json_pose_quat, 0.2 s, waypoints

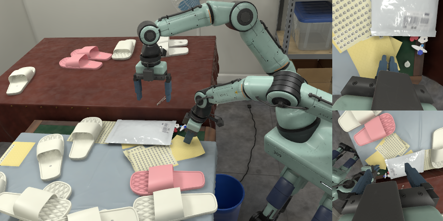R 353 -414 264, 9 8 -99, 66 -75 0, 94. L 233 -391 18, 19 -28 -94, -82 -57 0, 10. Camera 822 404 869, -43 -69 -58, -81 58 -8
{"right": {"position": [0.353, -0.414, 0.264], "rotation": [0.022, -0.935, -0.350, -0.054], "gripper": 0.094}, "left": {"position": [0.233, -0.391, 0.018], "rotation": [0.081, 0.873, -0.455, 0.153], "gripper": 0.010}}

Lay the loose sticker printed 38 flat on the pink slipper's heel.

{"right": {"position": [0.371, -0.395, 0.236], "rotation": [0.029, -0.924, -0.374, -0.071]}, "left": {"position": [0.233, -0.387, 0.046], "rotation": [0.082, 0.873, -0.455, 0.154], "gripper": 0.007}}
